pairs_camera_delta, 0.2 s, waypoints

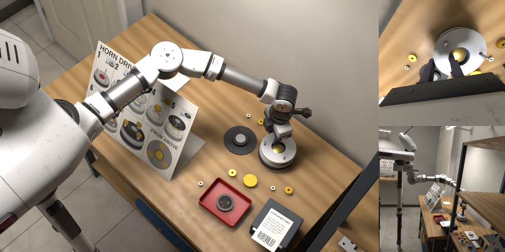R 281 34 1526, 2 51 86, 31 81 -49, 35. Base. Camera 2195, -1 -52 -85

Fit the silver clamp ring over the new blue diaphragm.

position x=+0 y=+3 z=+4 rotation rx=+0.1 ry=-0.4 rz=+0.3 grip=-9 | base forward=-1 left=+0 turn_left=+0.0
